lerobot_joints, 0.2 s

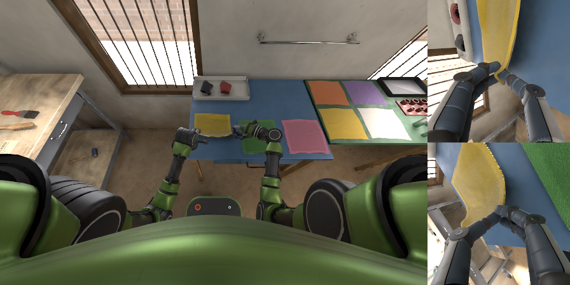R joints 11 -5 104 75 -72 104, 530 -124 843, 33 53 -78, -41 -66 -63, 0, tips 0 -5 143, 12 3 144, -12 8 146. L joints -18 -7 117 -2 -97 8, 528 98 844, 79 -13 -60, -59 11 -80, 0, tips 0 6 146, 12 -6 148, -12 -6 148. Torso joints 589. Base. Head 0 63. Camera 96 0 1575, 45 0 -89, 0 -100 0
{"right_j1.pos": 11.2, "right_j2.pos": -4.6, "right_j3.pos": 104.0, "right_j4.pos": 74.9, "right_j5.pos": -71.7, "right_j6.pos": 103.9, "right_grip.pos": 0, "right_thumb_x.pos": 0.0, "right_thumb_y.pos": -5.4, "right_thumb_z.pos": 142.8, "right_index_x.pos": 11.5, "right_index_y.pos": 2.7, "right_index_z.pos": 144.1, "right_middle_x.pos": -11.5, "right_middle_y.pos": 8.2, "right_middle_z.pos": 146.1, "left_j1.pos": -17.9, "left_j2.pos": -6.8, "left_j3.pos": 116.7, "left_j4.pos": -2.3, "left_j5.pos": -96.9, "left_j6.pos": 7.5, "left_grip.pos": 0, "left_thumb_x.pos": 0.0, "left_thumb_y.pos": 6.5, "left_thumb_z.pos": 146.4, "left_index_x.pos": 11.5, "left_index_y.pos": -5.5, "left_index_z.pos": 147.6, "left_middle_x.pos": -11.5, "left_middle_y.pos": -5.8, "left_middle_z.pos": 147.5, "t1.pos": 589.5, "forward.pos": 0.0, "left.pos": 0.0, "turn_left.pos": 0.0, "pan.pos": 0.0, "tilt.pos": 63.1}

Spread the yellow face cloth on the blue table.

{"right_j1.pos": 11.7, "right_j2.pos": -7.0, "right_j3.pos": 104.4, "right_j4.pos": 74.5, "right_j5.pos": -73.0, "right_j6.pos": 102.2, "right_grip.pos": 0, "right_thumb_x.pos": 0.0, "right_thumb_y.pos": 1.9, "right_thumb_z.pos": 139.4, "right_index_x.pos": 11.5, "right_index_y.pos": -1.1, "right_index_z.pos": 142.2, "right_middle_x.pos": -11.5, "right_middle_y.pos": -0.4, "right_middle_z.pos": 142.7, "left_j1.pos": -18.9, "left_j2.pos": -9.5, "left_j3.pos": 117.0, "left_j4.pos": -2.0, "left_j5.pos": -96.0, "left_j6.pos": 8.6, "left_grip.pos": 0, "left_thumb_x.pos": 0.0, "left_thumb_y.pos": -9.3, "left_thumb_z.pos": 138.7, "left_index_x.pos": 11.5, "left_index_y.pos": 7.1, "left_index_z.pos": 141.8, "left_middle_x.pos": -11.5, "left_middle_y.pos": 6.9, "left_middle_z.pos": 141.7, "t1.pos": 589.5, "forward.pos": 0.1, "left.pos": -0.2, "turn_left.pos": 0.0, "pan.pos": 0.1, "tilt.pos": 63.0}
